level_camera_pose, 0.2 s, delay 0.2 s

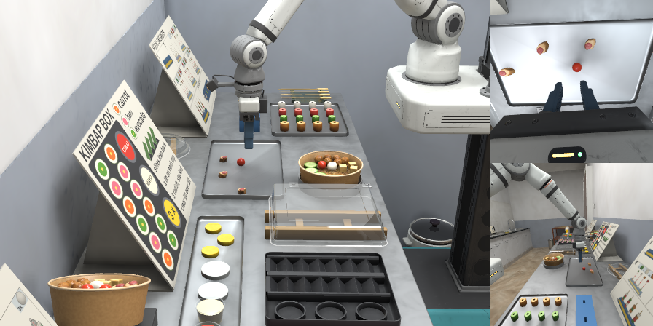R 8 588 1482, 0 100 0, -3 0 100, 30. Base. Camera 664, 0 40 92, 100 0 0
R502647621500600500497500600030 B500500500

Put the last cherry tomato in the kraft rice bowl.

R496654624499600500497500600030
